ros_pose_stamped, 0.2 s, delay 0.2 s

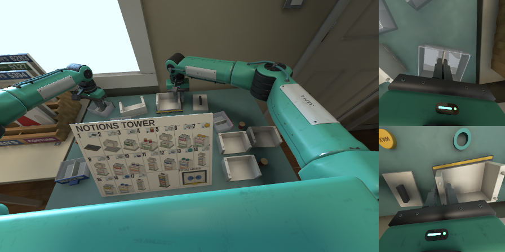R 698 -10 50, 0 0 -100, 0 100 0, 26. L 704 418 21, -8 3 -100, 39 92 -1, 2. Base. Head -6 54. Camera 129 -6 588, 58 -6 -81, -11 -99 0
right_pose: {position: {x: 0.6978, y: -0.0101, z: 0.0496}, orientation: {x: 0.000, y: 1.000, z: -0.001, w: 0.001}}
right_gripper: {position: 0.0256}
left_pose: {position: {x: 0.7038, y: 0.4177, z: 0.0213}, orientation: {x: -0.197, y: -0.979, z: -0.005, w: 0.042}}
left_gripper: {position: 0.0023}
base: {forward: 0.0000, left: 0.0000, turn_left: 0.000}
head: {pan: -0.105, tilt: 0.944}

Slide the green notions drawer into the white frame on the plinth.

right_pose: {position: {x: 0.6979, y: -0.0111, z: 0.0653}, orientation: {x: 0.000, y: 1.000, z: -0.001, w: 0.001}}
left_pose: {position: {x: 0.7039, y: 0.4167, z: 0.0366}, orientation: {x: -0.201, y: -0.979, z: -0.005, w: 0.042}}
left_gripper: {position: 0.0005}
head: {pan: -0.104, tilt: 0.944}
